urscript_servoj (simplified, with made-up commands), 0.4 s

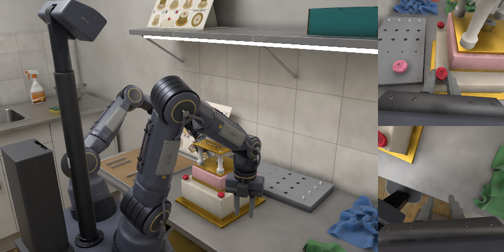R joints -5 5 -19 119 -22 54 -30, 342 -321 141, 0 0 -100, 48 -88 0, 33. L joints 4 56 10 67 27 62 -105, 595 24 118, -4 -78 -62, -100 6 -1, 21. Torso joints 531. Base. Camera -383 -894 749, 63 71 -33, 74 -67 -3
right: servoj([-0.0916, 0.0850, -0.3390, 2.0712, -0.3907, 0.9389, -0.5186])
right: rq_move(180)
left: servoj([0.0700, 0.9791, 0.1711, 1.1623, 0.4681, 1.0867, -1.8362])
left: rq_move(206)
set_torso([0.531])
set_base([0.000, 0.000, 0.0000])

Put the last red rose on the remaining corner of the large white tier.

right: servoj([-0.0916, 0.0860, -0.3390, 2.0707, -0.3905, 0.9389, -0.5186])
left: servoj([0.0713, 0.9820, 0.1716, 1.1588, 0.4676, 1.0889, -1.8358])
left: rq_move(171)
set_base([0.000, 0.000, -0.0003])
